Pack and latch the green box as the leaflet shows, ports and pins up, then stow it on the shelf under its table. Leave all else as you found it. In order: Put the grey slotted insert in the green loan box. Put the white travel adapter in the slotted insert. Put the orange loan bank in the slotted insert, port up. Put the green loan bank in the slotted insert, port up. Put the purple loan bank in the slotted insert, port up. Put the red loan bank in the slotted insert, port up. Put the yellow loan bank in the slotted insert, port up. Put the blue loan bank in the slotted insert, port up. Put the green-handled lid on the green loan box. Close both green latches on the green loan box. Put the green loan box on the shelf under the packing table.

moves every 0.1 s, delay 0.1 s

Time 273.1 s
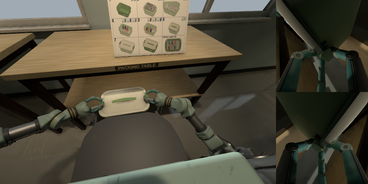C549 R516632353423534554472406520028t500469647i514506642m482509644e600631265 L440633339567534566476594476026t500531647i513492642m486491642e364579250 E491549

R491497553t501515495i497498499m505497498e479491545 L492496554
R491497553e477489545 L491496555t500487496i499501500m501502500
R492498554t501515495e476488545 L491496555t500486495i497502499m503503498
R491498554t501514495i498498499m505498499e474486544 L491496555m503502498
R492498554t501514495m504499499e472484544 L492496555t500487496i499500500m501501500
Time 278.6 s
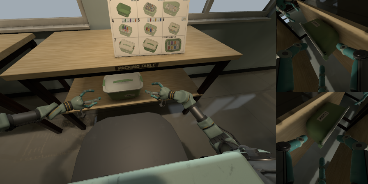C549 R526636367423534554472406520089t500447646i546526646m454526646e602626273 L425637350567534566476594476089t500553647i545474646m454474647e366571261 E491549

done
